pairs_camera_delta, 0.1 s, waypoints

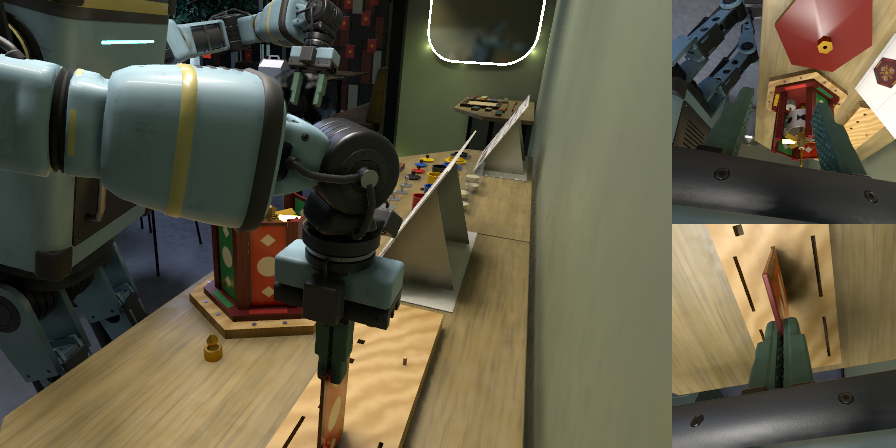R -4 143 477, -6 93 36, 93 19 -33, 3. L -72 -295 1132, -20 98 -3, 91 18 -37, 50. Base. Camera 468, 4 -93 -37

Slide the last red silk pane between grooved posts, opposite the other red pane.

R: position x=+2 y=-37 z=-15 rotation rx=-0.1 ry=+0.3 rz=-0.3 grip=-3 | L: position x=+0 y=+0 z=+0 | base forward=+0 left=+0 turn_left=+0.0
